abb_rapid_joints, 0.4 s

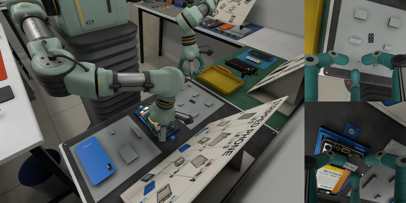R joints 76 9 -91 72 -133 105 -56, 534 -26 18, -6 -6 -100, -6 -100 6, 37, tips 0 -27 133, 23 13 132, -23 13 132. L joints 80 57 -93 132 -151 99 0, 438 254 90, 32 3 -95, 65 -74 19, 27, tips 0 21 133, 19 -11 132, -18 -10 133. Torso joints 416. Base. Camera 793 -271 517, -56 45 -70, 62 78 1
T_ROB_R: MoveAbsJ [76.3,9.4,-91.4,71.9,-133.4,105.1,-56.0], vmax, fine, tool0;
T_ROB_R: g_MoveTo 36.9;
T_ROB_R: Set_thumb [0.0,-26.5,132.5];
T_ROB_R: Set_index [23.1,13.1,132.1];
T_ROB_R: Set_middle [-22.9,13.0,132.1];
T_ROB_L: MoveAbsJ [79.8,56.9,-92.7,131.9,-151.0,99.5,-0.3], vmax, fine, tool0;
T_ROB_L: g_MoveTo 26.5;
T_ROB_L: Set_thumb [0.0,21.4,132.6];
T_ROB_L: Set_index [18.7,-10.9,132.4];
T_ROB_L: Set_middle [-18.0,-10.3,132.8];
Set_torso [416.4];
Set_base [0.0,0.0,0.0];

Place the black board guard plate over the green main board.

T_ROB_R: MoveAbsJ [76.8,9.0,-90.9,72.7,-133.5,104.4,-55.8], vmax, fine, tool0;
T_ROB_R: g_MoveTo 21.9;
T_ROB_R: Set_thumb [0.0,-24.8,131.7];
T_ROB_R: Set_index [20.5,11.5,131.0];
T_ROB_R: Set_middle [-20.4,11.5,131.0];
T_ROB_L: g_MoveTo 26.8;
T_ROB_L: Set_thumb [0.0,21.8,132.1];
T_ROB_L: Set_index [18.4,-10.8,132.3];
T_ROB_L: Set_middle [-17.5,-10.3,132.3];
